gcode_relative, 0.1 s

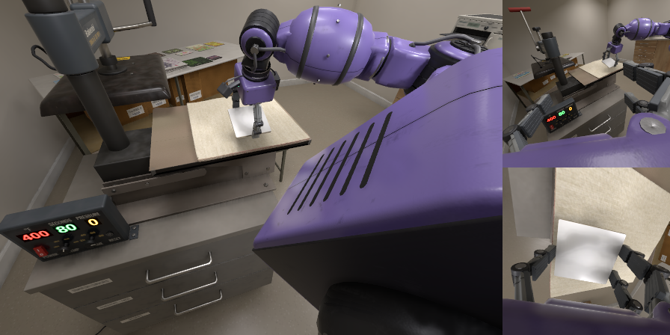R 421 -572 993, 25 -28 -93, 66 -66 37, 107. L 451 71 1159, 27 -95 -14, -96 -28 6, 128. Camera 158 -74 1304, 34 -66 -67, -89 -46 0

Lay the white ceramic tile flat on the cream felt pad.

T1 G91 G1 X13.7 Y-16.5 Z-4.0 A1.1 B1.1 C0.1 S95.7
